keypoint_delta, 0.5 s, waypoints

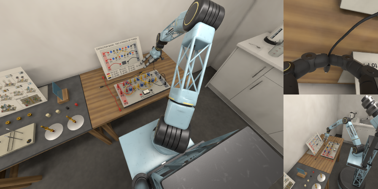R 113 731 905, -20 97 16, -82 -8 -57, 0, tips 0 -15 158, 30 126 155, 0 4 161, -30 125 156. Base. Camera 789, 0 83 56, 100 0 0

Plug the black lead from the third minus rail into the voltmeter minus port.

R494456511513504479514504479t500507496i500500500m500487492r500500500 B500500500
